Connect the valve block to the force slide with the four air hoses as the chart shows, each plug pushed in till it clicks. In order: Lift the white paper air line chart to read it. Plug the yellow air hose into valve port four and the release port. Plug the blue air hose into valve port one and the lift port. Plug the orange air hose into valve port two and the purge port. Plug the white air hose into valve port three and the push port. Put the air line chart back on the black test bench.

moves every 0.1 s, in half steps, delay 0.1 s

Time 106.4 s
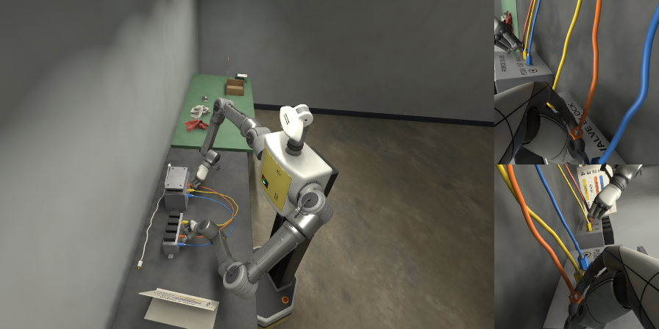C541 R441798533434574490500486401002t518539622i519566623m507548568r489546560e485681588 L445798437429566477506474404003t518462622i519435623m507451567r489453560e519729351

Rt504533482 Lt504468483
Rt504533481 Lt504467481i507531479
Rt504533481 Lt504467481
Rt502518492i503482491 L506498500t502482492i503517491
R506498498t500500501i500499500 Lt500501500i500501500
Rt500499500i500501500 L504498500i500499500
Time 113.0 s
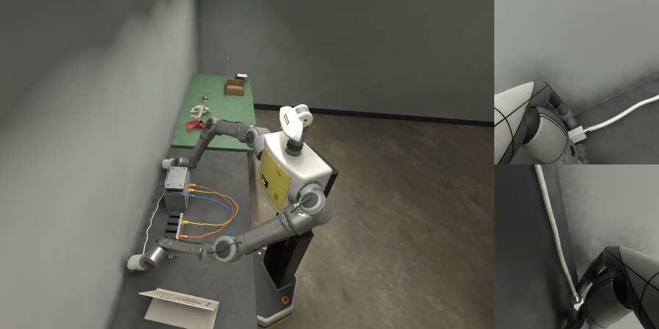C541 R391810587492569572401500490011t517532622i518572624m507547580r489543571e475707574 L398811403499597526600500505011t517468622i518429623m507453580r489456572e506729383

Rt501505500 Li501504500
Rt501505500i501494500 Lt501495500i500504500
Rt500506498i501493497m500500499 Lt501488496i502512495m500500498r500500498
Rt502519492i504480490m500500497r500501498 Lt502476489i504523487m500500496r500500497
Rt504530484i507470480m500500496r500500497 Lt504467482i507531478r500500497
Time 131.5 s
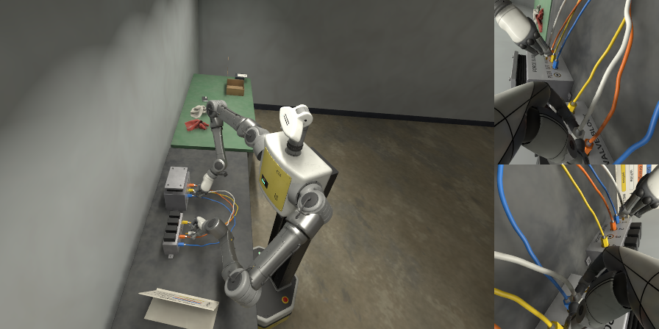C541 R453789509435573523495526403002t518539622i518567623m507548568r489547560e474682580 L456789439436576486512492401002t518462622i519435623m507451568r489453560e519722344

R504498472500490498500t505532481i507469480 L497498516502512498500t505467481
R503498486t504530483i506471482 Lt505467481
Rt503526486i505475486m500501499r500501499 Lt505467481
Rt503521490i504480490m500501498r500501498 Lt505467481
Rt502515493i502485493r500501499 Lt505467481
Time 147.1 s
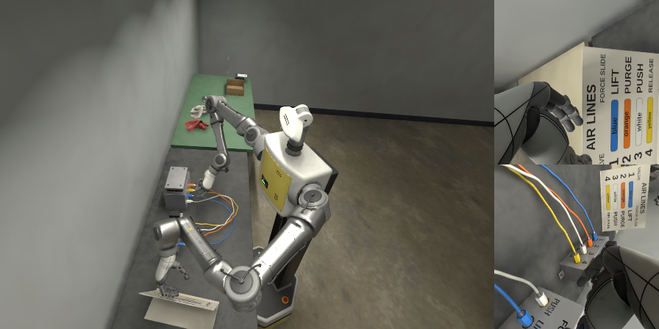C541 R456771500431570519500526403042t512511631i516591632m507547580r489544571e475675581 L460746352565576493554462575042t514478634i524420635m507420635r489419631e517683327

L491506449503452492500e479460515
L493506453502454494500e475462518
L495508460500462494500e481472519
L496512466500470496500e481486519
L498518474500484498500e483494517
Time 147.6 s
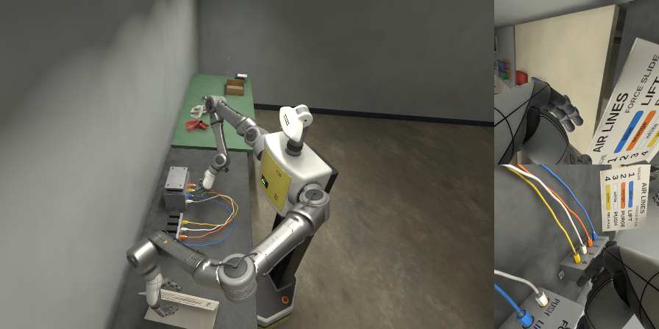C541 R456771500431570519500526403042t512511631i516591632m507547580r489544571e475675581 L458749342568571519520457588042t514478634i524420635m507420635r489419631e513675330

L497520482e487492515
L501512490500500502500e491494509
hold
hold
hold
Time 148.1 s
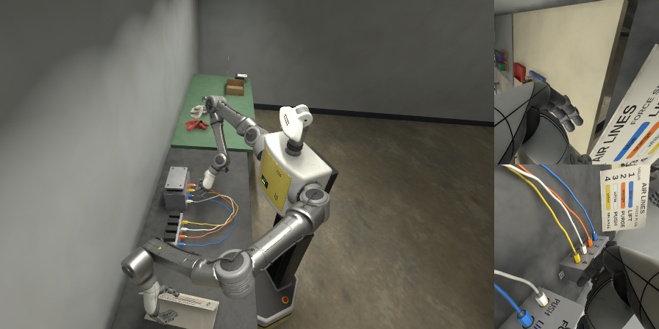C541 R456771500431570518500526403042t512511631i516591632m507547580r489544571e475675581 L457752339567571522516457589042t514478634i524420635m507420635r489419631e511673332

L504512506
L505528512
L507538516498500500500
L507542518t500499500i500501500m500501500r500502500
L507542520t501496500i500504500m500504500r500505500
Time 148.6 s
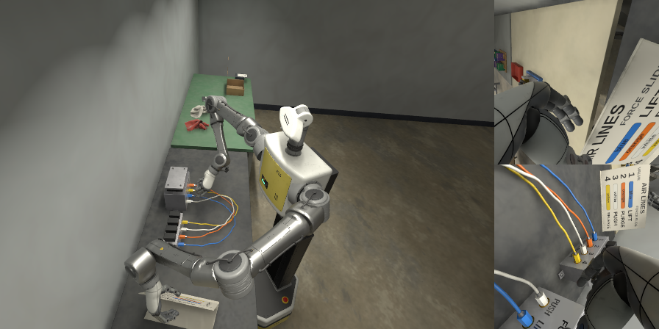C541 R456771500431570519500526403042t512511631i516591632m507547580r489544571e475675581 L458759341567571522516458589042t514478634i524420635m507420635r489419631e510676333

L507538518
L507530512i500504500m500504500
L505520508t500496500m500501500
L504510504t502480495i499511497m500505498
Lt500500501i500501500m500500501
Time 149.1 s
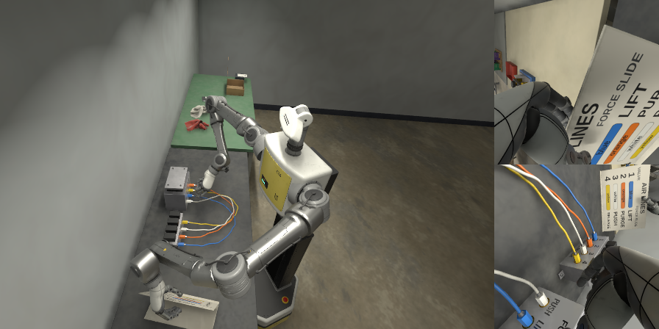C541 R456771500431570519500526403042t512511631i516591632m507547580r489544571e475675581 L458767346567571522516458589032t515473634i524425635m506425635r489424631e509682335

Lt500494499i500504499m500503500
Lt498508502i501496501m500499501r500502500
Lt500500501i501502501m500503500r500505500
Lt500500501m500504500r500505500
Li500503501r500505500
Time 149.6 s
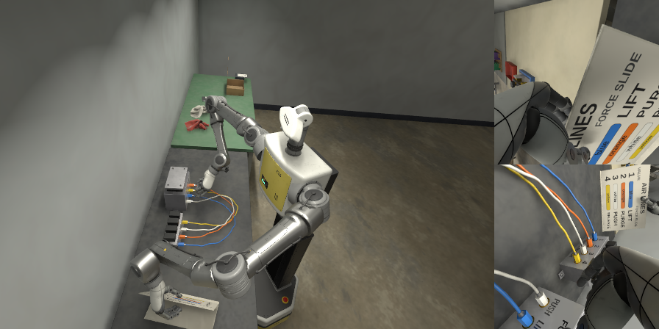C541 R456771500431570519500526403042t512511631i516591632m507547580r489544571e475675581 L458767346567571522516458589024t515469634i525429635m506428635r489428631e509683336

Lt501496500i500505500m500504500r500505500
Li500506500m500504501r500505500
Lt500497500i500506499m500504500r500505500
Lt500497500i500506500m500505500r500505500
Lt500497501i500505500m500506500r500505500
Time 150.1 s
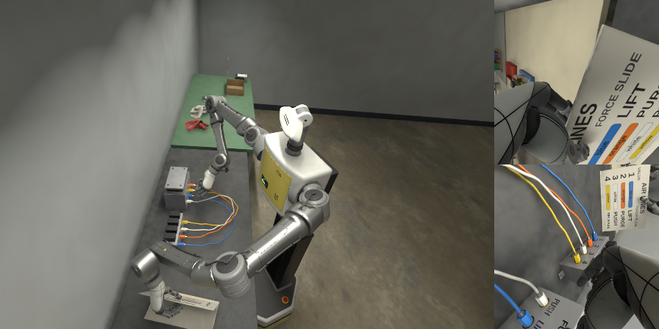C541 R456771500431570519500526403042t512511631i516591632m507547580r489544571e475675581 L458767346567571522516458589012t516464634i525437635m506435635r489435631e509683336

Lt500497500i500505500r500505500
Lt501496500i500506500m500505500r500505500
Lt501495500m500506500r500505500
Lr500504500
Lt501491496i498506497m500502498r500505500
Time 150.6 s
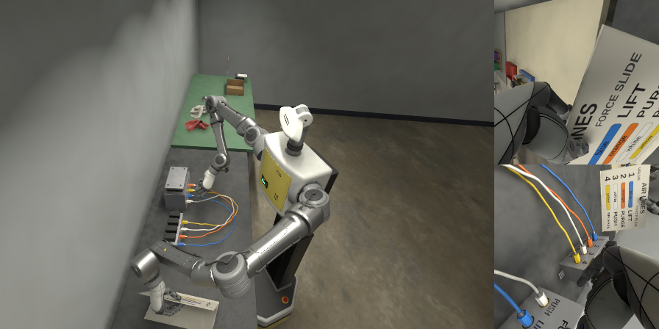C541 R456771500431570519500526403042t512511631i516591632m507547580r489544571e475675581 L458767346567571522516458589001t517460635i526443636m507443636r489443632e509683336

Lt503472486i496516492m499506495
Lt506456473i494525486m499511492r500508496
Lt507454471i494527485m499513493r500510495
Lt506455471i493527484
Lt506455471
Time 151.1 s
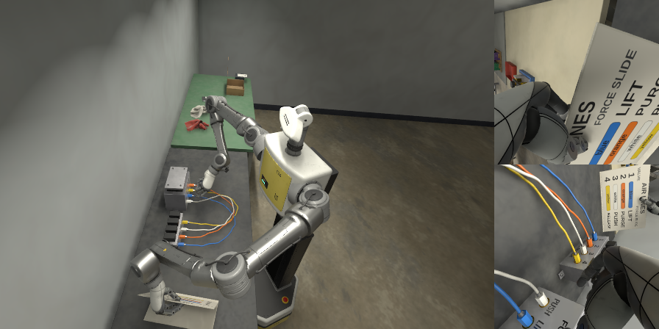C541 R456771500431570519500526403042t512511631i516591632m507547580r489544571e475675581 L458767346567571522516458589000t517457633i525445635m505444634r488445632e509683336

Lt506455471i494528484
Lt506455471
L504496500t506455471
L504484500t506455472
L506472500t506456472
L509458509500502500500t505456472
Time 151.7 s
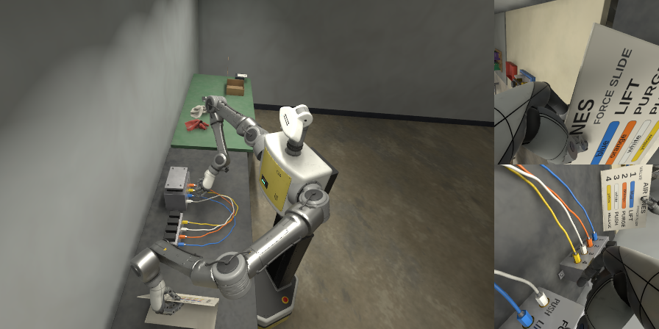C541 R455771500431570519500526403042t512511631i516591632m507547580r489544571e475675581 L458765346566572522516458589000t517457633i524444635m504445634r488446631e509682335

L513452517500506500500t505456472i494529483m501511494
L513460519500514500500t505456472m501510494r501506497
L513476519500522498500t505456472e498476502
L513484519500526498500t505456472
L513486521500526500500t505456472
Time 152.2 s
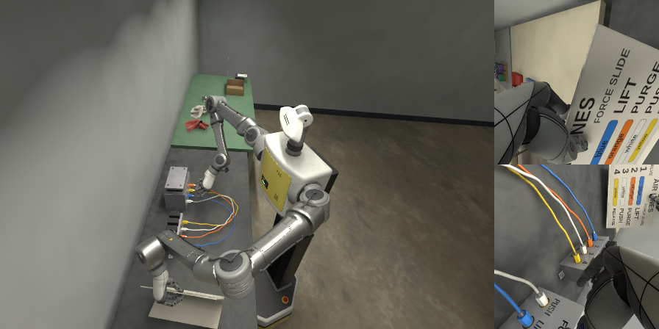C541 R456771500431570519500526403042t512511631i516591632m507547580r489544571e475675581 L461756350569572511530458586000t517457633i524444636m504446634r489448631e510674333

L515490523502526500500t505456472
L518492525502526498500t504456472m501510495
L520492529502526498500t504456472
L520492531500526500500t504456472
L522494533500526500500t504456472
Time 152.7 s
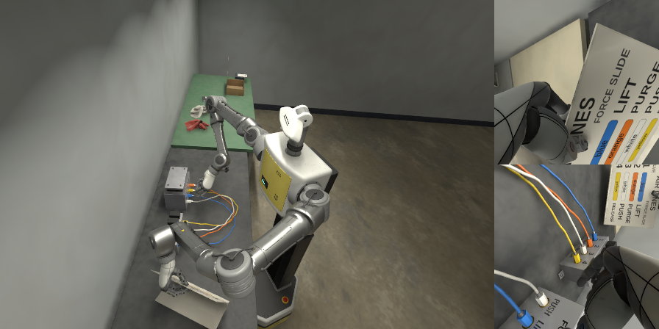C541 R456771500431570519500526403042t512511631i516591632m507547580r489544571e475675581 L465754357570571494550458576000t517457633i524444636m506445634r489448631e511671332

L524496534502526500500t504456472
L524498534502526498500t504456473m500509495
L526500536500526498500t504456473
L526500538500526500500t504456473
L526502540502526500500t504456472
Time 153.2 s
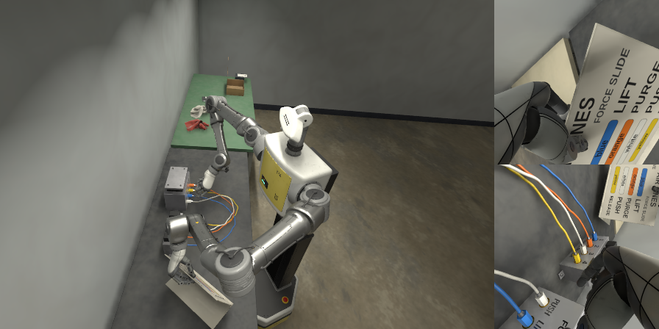C541 R456771500431570519500526403042t512511631i516591632m507547580r489544571e475675581 L471754366566571476567458561000t517457633i525444636m506445634r489448631e510670333

L526502540502526500500t504456472
L528504538500526498500t503456472
L528506538500526498500t503456472e485500513
L528508538500526500500t503456472e487504515
L526510538502526500500t503456472e485504515
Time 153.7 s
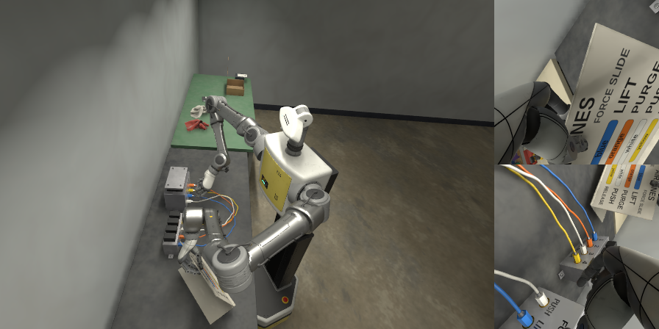C541 R456771500431570519500526403042t512511631i516591632m507547580r489544571e475675581 L476756375559571462579458544000t517457633i525444636m506445634r489448631e508671335

L526512536502526500500t503456472e487510515
L526512534500526500500t503456472
L524514532500526498500t503456473
L522516525500524498500t503456473
L519518523502522500500t503456473r500507496
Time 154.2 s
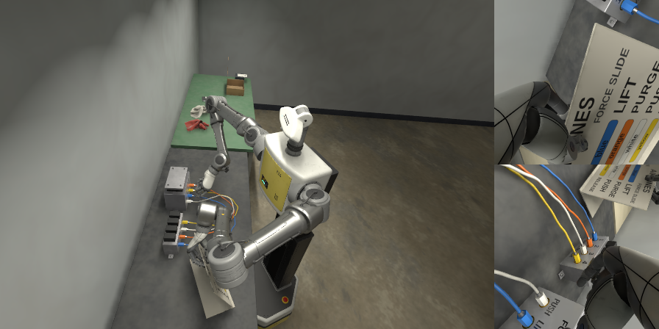C541 R456771500431570519500526403042t512511631i516591632m507547580r489544571e475675581 L482760384548571449587457523000t517457633i525444636m506445634r489448631e505673339

L517522519502514500500t503456473m499508496
L515526517500508500500t503456473
L511524511t503456473
L506520504t501466482i495523488m500507496r500505497
L504510500t500487496i498508497m500503499r500502499
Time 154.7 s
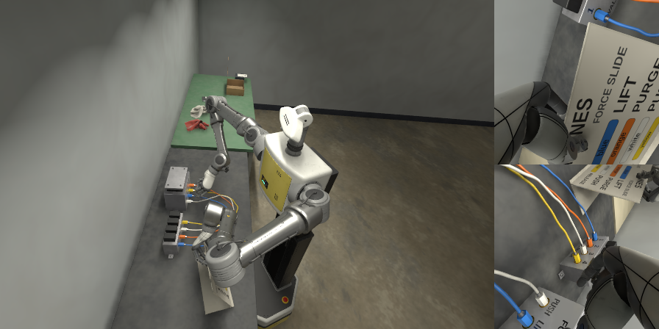C541 R456771500431570519500526403042t512511631i516591632m507547580r489544571e475675581 L484766389543571444589457514000t517457633i525444635m505445635r489447631e503679342

Lt500501500i500499500m500500499r500501500
Lr500500499
Lt500500499i500499500m500499499r500500499
Li500499500m500499500r500499499
Lt500501499i500497500m500497500r500497500
Lt499506500i500491499m500493500r500493500
